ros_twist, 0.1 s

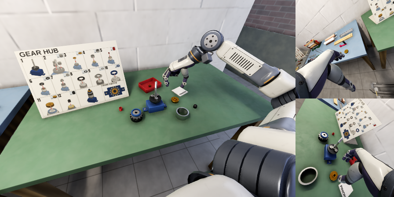R 434 -433 970, 0 0 -100, 78 63 0, 54, tips 15 12 125, 24 81 125, 7 81 125, -10 40 66, -21 39 59. L 376 500 1089, 0 0 -100, -100 0 0, 96, tips 15 12 123, 21 -106 124, 4 -106 125, -13 -107 122, -28 -104 102. Base. Head -36 41. Camera 119 -49 1292, 62 -44 -65, -58 -81 0

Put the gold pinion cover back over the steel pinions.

right_twist: {linear: {x: -0.003, y: -0.040, z: -0.179}, angular: {x: 0.00, y: 0.00, z: 0.00}}
right_gripper: {position: 0.054}
right_thumb: {thumb_x: 0.000, thumb_y: 0.000, thumb_z: 0.000}
right_index: {index_x: 0.000, index_y: 0.000, index_z: 0.000}
right_middle: {middle_x: 0.000, middle_y: 0.000, middle_z: 0.000}
right_ring: {ring_x: 0.000, ring_y: 0.000, ring_z: 0.000}
right_little: {little_x: 0.000, little_y: 0.000, little_z: 0.000}
left_twist: {linear: {x: 0.000, y: 0.000, z: 0.000}, angular: {x: 0.00, y: 0.00, z: 0.00}}
left_gripper: {position: 0.096}
left_thumb: {thumb_x: 0.000, thumb_y: 0.000, thumb_z: 0.000}
left_index: {index_x: 0.000, index_y: 0.000, index_z: 0.000}
left_middle: {middle_x: 0.000, middle_y: 0.000, middle_z: 0.000}
left_ring: {ring_x: 0.000, ring_y: 0.000, ring_z: 0.000}
left_little: {little_x: 0.000, little_y: 0.000, little_z: 0.000}
cmd_vel: {linear: {x: 0.000, y: 0.000}, angular: {z: 0.00}}
head: {pan: 0.00, tilt: 0.00}
